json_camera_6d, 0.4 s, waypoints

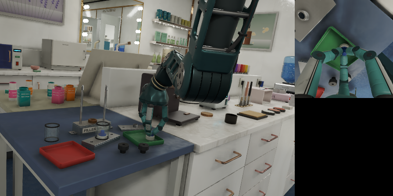R 10 108 795, -11 98 18, 70 21 -69, 9, tips 0 -12 153, 12 7 152, -10 6 153. Camera 1160, 11 -98 -18
{"arm": {"position": [0.010, 0.108, 0.795], "rotation": [0.709, -0.051, 0.703, 0.696, 0.207, -0.687], "gripper": 0.009, "thumb": [0.000, -0.012, 0.153], "index": [0.012, 0.007, 0.152], "middle": [-0.010, 0.006, 0.153]}}

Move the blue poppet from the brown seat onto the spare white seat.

{"arm": {"position": [0.010, 0.111, 0.795], "rotation": [0.709, -0.050, 0.703, 0.696, 0.205, -0.688], "gripper": 0.028, "thumb": [0.000, -0.022, 0.153], "index": [0.023, 0.013, 0.152], "middle": [-0.022, 0.012, 0.152]}}
